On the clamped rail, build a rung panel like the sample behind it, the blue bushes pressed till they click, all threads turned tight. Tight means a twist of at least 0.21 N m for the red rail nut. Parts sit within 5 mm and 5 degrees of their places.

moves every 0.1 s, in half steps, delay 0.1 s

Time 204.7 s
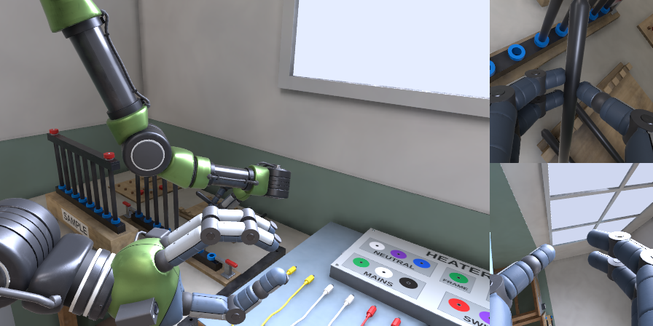C520 R507550321597475507475403498030t500476646i512523647m488523647e363542311 L482621490425563521498466594008t500512643i512488646m488488646e448561436

L478478465497526539500
L478478467498526537500
L478476467498526537500
L476476466498528537500
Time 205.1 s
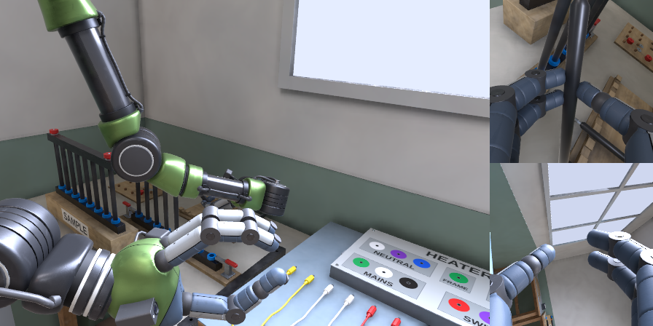C520 R507550321597475507475403498030t500476646i512523647m488523647e363542311 L478616485416544533522471593008t500512643i512488646m488488646e444563431

L476476466498528537500t500481491m500520491
L476478466498526537500
L476478466498526537500
L476478466498526537500
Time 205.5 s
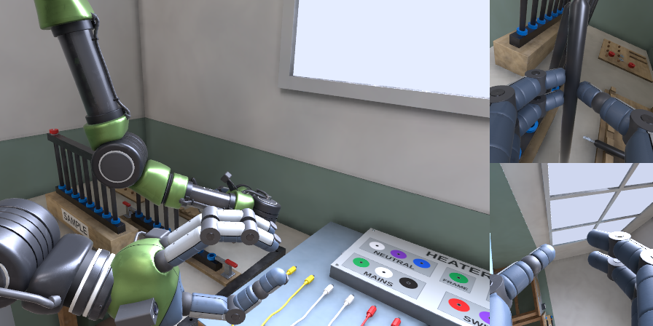C520 R507550321597475507475403498030t500476646i512523647m488523647e363542311 L474611479415524547543480588008t500513643i512488646m488488646e436565427

L475478468495526539500
L476480471496524537500
L475498481498518529500
L475514492500512519500
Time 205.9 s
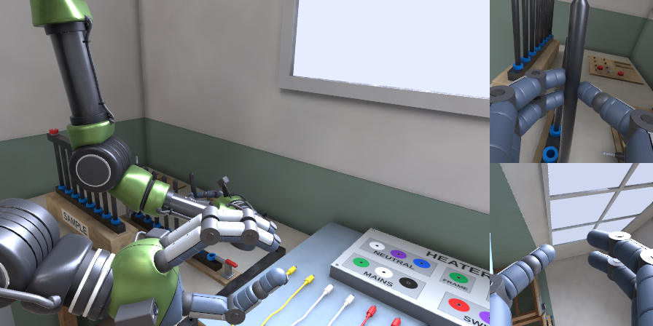C520 R507550321597475507475403498030t500476646i512523647m488523647e363542311 L470607473421506561561494579008t500513643i512488646m488488646e427566425

L483518500501506511500
hold
hold
hold
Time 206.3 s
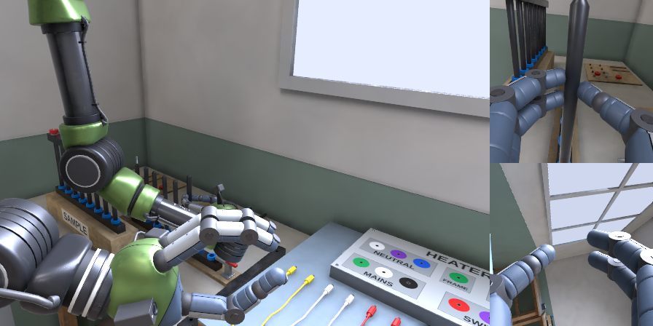C520 R507550321597475507475403498030t500476646i512523647m488523647e363542311 L467609473424499565565500576008t500513643i512488646m488488646e424567425

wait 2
L495500502498500499500
L492500506
L489500509498502499500
L490500509
